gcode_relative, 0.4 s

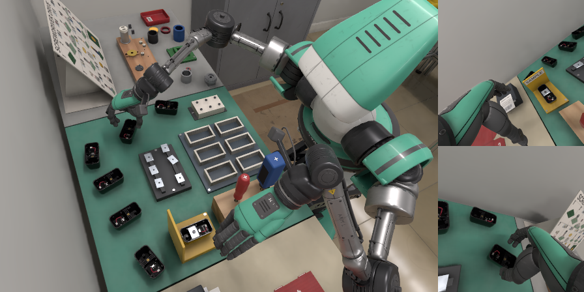R 687 -300 849, 1 0 -100, 83 -55 1, 54, tips 15 12 124, 24 81 125, 7 81 125, -10 40 67, -21 39 60. L 570 189 1003, 0 1 -100, -100 -1 0, 96, tips 15 12 123, 21 -106 124, 4 -106 125, -13 -107 122, -28 -104 102. Base. Camera 775 337 1584, -35 -49 -80, -89 45 11

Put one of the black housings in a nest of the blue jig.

T1 G91 G1 X0.1 Y0.2 Z-5.5 A0.0 B0.0 C0.0 S54.2
